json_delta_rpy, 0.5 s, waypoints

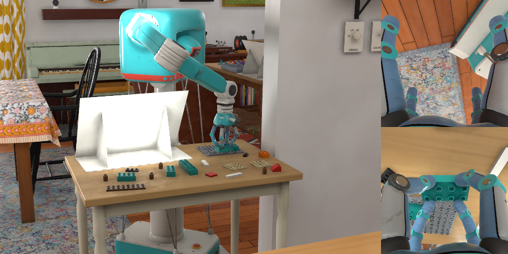R 381 -261 804, 0 -1 -100, -99 -12 0, 38, tips 0 -24 122, 27 0 122, 0 27 123, -28 0 122. L -131 349 477, 7 -3 -100, 97 -22 8, 126, tips 0 73 123, 73 0 123, 0 -73 123, -73 0 123. Base. Camera 1049 -2120 1339, -39 89 -23, 92 40 0

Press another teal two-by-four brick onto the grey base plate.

{"right": {"position": {"x": -57.6, "y": 62.2, "z": -4.0}, "rotation": {"roll": 0.0, "pitch": -0.1, "yaw": -8.8}, "grip": 0.19, "thumb": {"thumb_x": 0.0, "thumb_y": 21.0, "thumb_z": -11.0}, "index": {"index_x": -33.0, "index_y": 0.0, "index_z": -20.0}, "middle": {"middle_x": 0.0, "middle_y": -34.0, "middle_z": -20.0}, "ring": {"ring_x": 33.0, "ring_y": 0.0, "ring_z": -19.0}}, "left": {"position": {"x": 0.1, "y": 0.8, "z": -0.5}, "rotation": {"roll": 0.0, "pitch": 0.2, "yaw": -0.1}}}
